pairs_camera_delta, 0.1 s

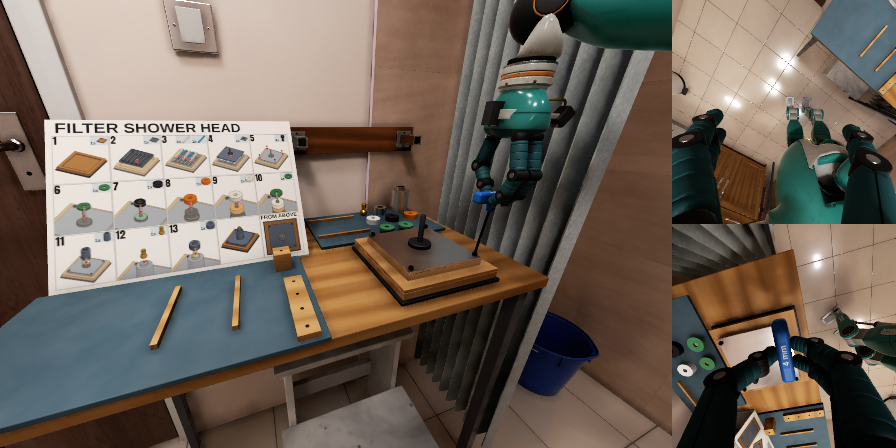R 252 -47 385, -2 93 38, 14 38 -92, 10, tips 0 -13 145, 12 13 146, -12 15 146. L -298 -92 -135, 0 93 37, 62 -29 73, 126, tips 0 75 145, 12 -74 147, -12 -74 147. Base. Head -52 22. Camera 253, 0 -93 -37

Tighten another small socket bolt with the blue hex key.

R: position x=-1 y=+2 z=+0 rotation rx=-0.5 ry=+18.1 rz=+7.3 grip=-10 thumb thumb_x=+0 thumb_y=+19 thumb_z=-9 index index_x=+0 index_y=-12 index_z=-5 middle middle_x=+0 middle_y=-19 middle_z=-8 | L: position x=+0 y=+0 z=+0 | base forward=+0 left=+0 turn_left=+0.0
